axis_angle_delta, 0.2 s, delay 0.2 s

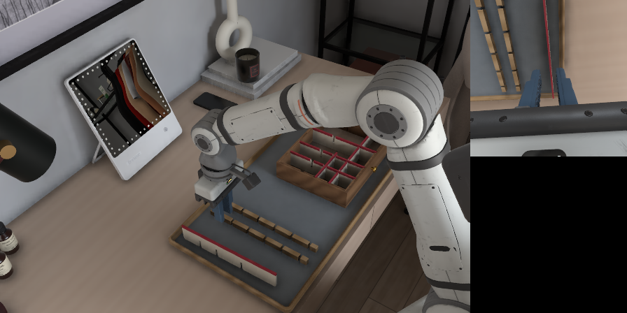R 497 234 946, 0 0 -100, -43 90 0, 20. Camera -195 535 1779, 67 -33 -67, -49 -87 -6

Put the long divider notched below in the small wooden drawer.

position: 0.0 0.0 -8.9; rotation: -0.16 0.71 0.69 0.1
